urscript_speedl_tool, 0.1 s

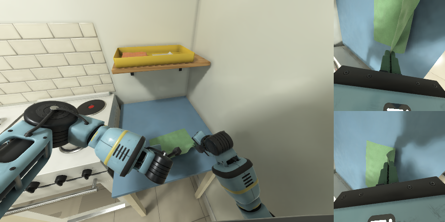R 162 526 347, -13 83 54, 67 47 -57, 2. L -53 514 276, -14 78 60, 19 62 -76, 2. Base. Head -3 40. Camera 1403, 0 64 76, 100 0 0

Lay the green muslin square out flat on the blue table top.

speedl(in_tool([-0.044, 0.067, 0.021, -0.07, -0.04, -0.09]), a=5) # right
rq_move(255) # right
speedl(in_tool([-0.001, 0.097, 0.020, -0.11, 0.04, 0.03]), a=5) # left
rq_move(255) # left
set_base([0.000, 0.000, 0.00])
set_head([0.00, 0.00])
